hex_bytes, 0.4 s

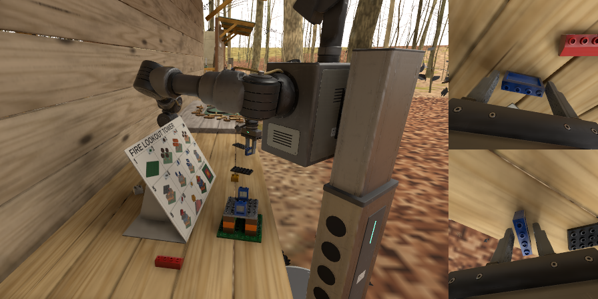R 147 454 1246, 0 100 0, -62 0 78, 34. L -243 452 1053, 0 100 0, 88 0 48, 81. Base. Camera 1237, 0 34 94, 100 -1 0

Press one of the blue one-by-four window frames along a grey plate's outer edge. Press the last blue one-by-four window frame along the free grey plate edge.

80180280D800800800B0D801801807800800800427800800800
